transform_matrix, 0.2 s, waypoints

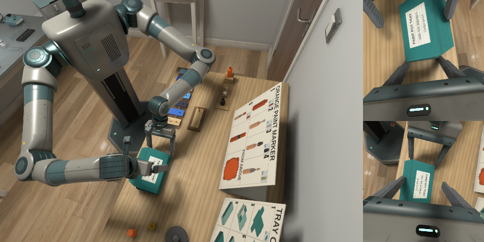R 635 -180 108, -14 36 -92, 86 51 7, 128. L 589 -102 20, 21 -37 -91, -87 -50 1, 100. Base. Camera 975 -212 867, -44 30 -84, 69 72 -10
right matrix: -0.495 0.858 -0.137 0.635 0.783 0.508 0.358 -0.180 0.376 0.070 -0.924 0.108; gripper: 0.128
left matrix: 0.452 -0.868 0.205 0.589 -0.785 -0.496 -0.371 -0.102 0.424 0.007 -0.906 0.020; gripper: 0.100
base: 0.000 0.000 0.000

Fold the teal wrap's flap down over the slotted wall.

right matrix: -0.496 0.857 -0.137 0.627 0.782 0.510 0.359 -0.184 0.378 0.071 -0.923 0.059
left matrix: 0.452 -0.868 0.203 0.589 -0.784 -0.496 -0.373 -0.102 0.424 0.009 -0.905 0.020; gripper: 0.095
